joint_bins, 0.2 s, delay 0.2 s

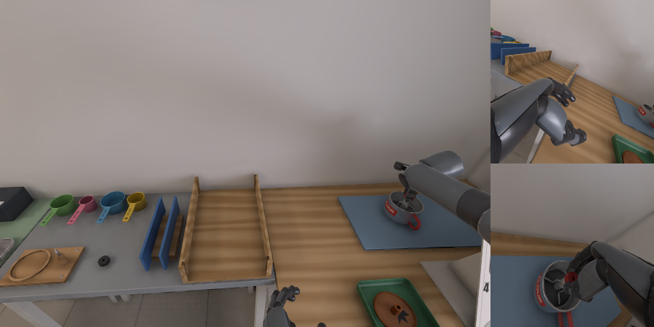R joints 66 49 -80 38 69 -42 49, 762 -495 104, 0 0 -100, 85 -53 0, 17, tips 16 30 123, 25 62 124, 6 65 124, -13 42 56. L joints 6 21 -83 115 -57 -81 152, 356 -98 114, 57 -65 -50, -75 -66 1, 62, tips 17 -8 123, 27 -86 125, 6 -86 124, -13 -40 67. Torso joints 720. Base. Camera 138 9 651, 81 8 -59, 10 -99 0

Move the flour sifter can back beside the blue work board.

127 127 128 127 128 129 128 5 128 128 128 128 128 128 128 128 128 128 128 128 128 128 128 128 128 128 128 165 128 128 128 128 128 128 128 128 128 128 128 128 128 128 128 128
